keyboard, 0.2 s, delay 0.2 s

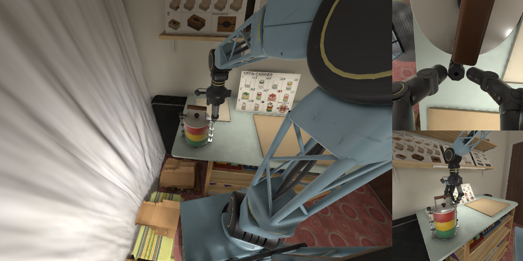R 96 470 536, 0 100 0, 6 0 100, 27, tips 0 -27 175, 30 106 172, 0 23 177, -30 104 172. Base. Camera 697, 0 74 67, 100 0 0

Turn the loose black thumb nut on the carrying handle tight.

> q17 index 0 6 -6 ring 0 5 -4
